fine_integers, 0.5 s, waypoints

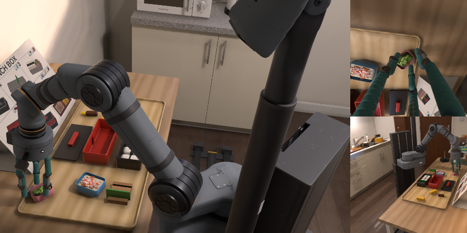R 506 305 869, 2 12 -99, 10 99 13, 50. Base. Camera -215 601 1672, 50 -63 -59, -75 -66 7
50596,30466,86929,1583,31194,1969,4994,0,0,0

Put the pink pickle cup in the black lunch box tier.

50618,29035,91011,2240,31128,1960,4754,-2,6,2
